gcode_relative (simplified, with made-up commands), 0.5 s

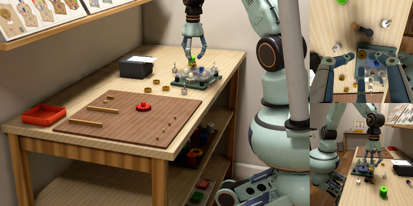R 344 -341 90, 0 0 -100, -83 56 0, 40, tips 0 -28 146, 24 15 146, -24 14 147. Base. Camera -100 1387 554, 32 -88 -36, -94 -33 -1

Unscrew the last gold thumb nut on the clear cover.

G91 G1 X-0.7 Y-0.4 Z-27.6 A0.0 B0.0 C0.0 S40.5
